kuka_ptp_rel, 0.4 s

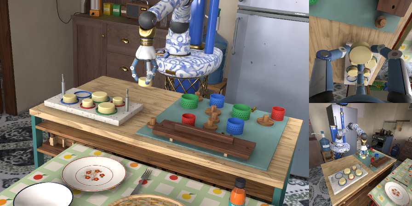R joints -28 53 -38 66 34 69 10, 644 95 180, 3 3 -100, 94 -33 2, 55, tips 0 -36 146, 31 18 146, -30 18 146. Torso joints 567. Base. Camera 2033 784 698, -84 -39 -38, -44 90 6

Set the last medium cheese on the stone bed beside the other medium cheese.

PTP_REL {A1 9.26, A2 0.60, A3 -2.47, A4 2.15, A5 2.59, A6 -0.50, A7 -7.47}
GRIP(40.8)
SET_index({index_x 1.5, index_y -1.3, index_z 0.5})
SET_torso({t1 0.8})
